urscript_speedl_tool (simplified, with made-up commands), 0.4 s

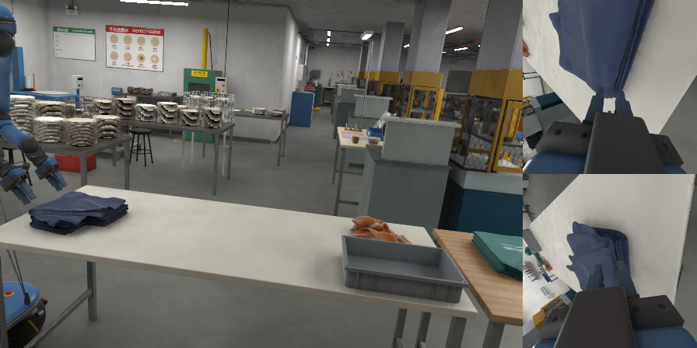R -893 587 1577, 65 75 -12, -73 66 14, 28. L -855 586 1770, 65 75 -12, -74 66 14, 24. Base. Camera 687, 2 25 97, 100 -8 0

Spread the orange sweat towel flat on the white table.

right: speedl(in_tool([0.037, -0.054, -0.079, -0.45, 0.00, 0.00]), a=5)
right: rq_move(104)
left: speedl(in_tool([-0.037, -0.053, -0.081, -0.44, 0.01, 0.00]), a=5)
left: rq_move(104)
set_base([0.000, 0.000, 0.000])
